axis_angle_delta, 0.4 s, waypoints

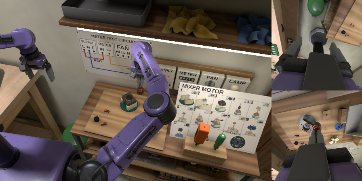R 595 -316 196, 0 0 -100, -9 -100 0, 7. L 466 135 294, 0 0 -100, 0 -100 0, 94. Base. Camera -128 -403 947, 66 10 -74, 16 -99 0

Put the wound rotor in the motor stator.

right position: -1.1 6.2 -0.2; rotation: 0.09 0.09 0.99 1.0; gripper: 0.0
left position: 0.0 0.0 0.0; rotation: -0.87 -0.48 0.04 0.1
base: 0.0 0.0 0.0
